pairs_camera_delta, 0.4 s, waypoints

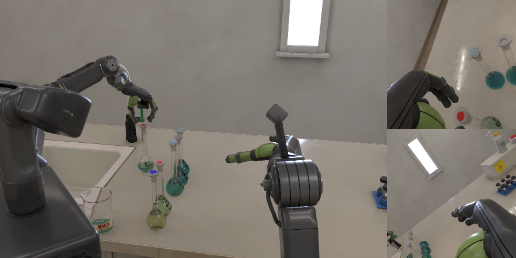R 120 41 821, -55 2 83, 80 -27 54, 96, tips 15 -12 123, 21 106 124, 4 106 125, -13 107 122, -28 104 102. L -178 -36 1464, 1 92 39, -93 15 -33, 35, tips 15 -21 124, 24 -71 125, 7 -72 125, -10 -40 65, -22 -39 58. Camera 1641, -1 -92 -39

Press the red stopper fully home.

R: position x=+0 y=+0 z=+0 rotation rx=+0.1 ry=+0.0 rz=+0.0 | L: position x=+0 y=+0 z=+0 grip=-5 thumb thumb_x=+0 thumb_y=-5 thumb_z=+0 index index_x=+0 index_y=+4 index_z=+0 middle middle_x=+0 middle_y=+5 middle_z=+0 ring ring_x=+0 ring_y=+0 ring_z=+0 little little_x=+0 little_y=+0 little_z=+1
